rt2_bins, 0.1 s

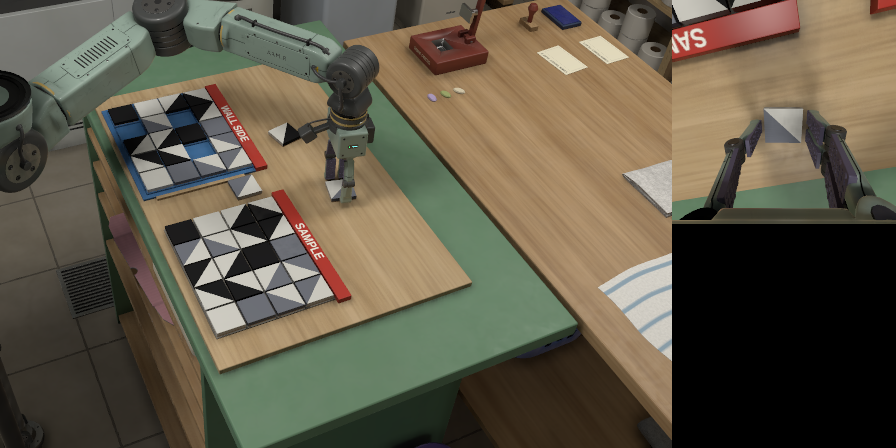R 779 -142 37, 0 0 -100, 21 98 0, 56. Base. Camera 179 -1139 1081, 37 61 -70, 89 -45 8

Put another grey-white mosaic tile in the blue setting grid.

0 128 128 128 128 128 128 161 128 128 128
